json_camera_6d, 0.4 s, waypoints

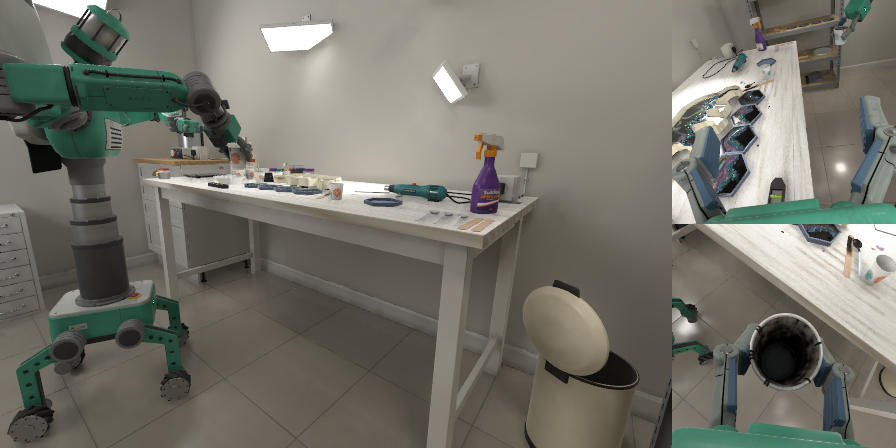R -274 -193 898, 14 46 88, 98 5 -19, 42. L -580 -406 1366, 79 33 -51, -58 16 -80, 116. Base. Camera 974, 1 -97 -23
{"right": {"position": [-0.274, -0.193, 0.898], "rotation": [0.132, -0.887, 0.442, 0.981, 0.054, -0.186], "gripper": 0.042}, "left": {"position": [-0.580, -0.406, 1.366], "rotation": [0.177, -0.932, -0.317, -0.580, 0.161, -0.798], "gripper": 0.116}, "base": [0.000, 0.000, 0.000]}

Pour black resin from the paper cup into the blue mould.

{"right": {"position": [-0.276, -0.196, 0.901], "rotation": [0.131, -0.886, 0.445, 0.981, 0.051, -0.186], "gripper": 0.042}, "left": {"position": [-0.582, -0.407, 1.370], "rotation": [0.176, -0.932, -0.317, -0.581, 0.161, -0.798], "gripper": 0.116}, "base": [0.003, -0.011, 0.010]}
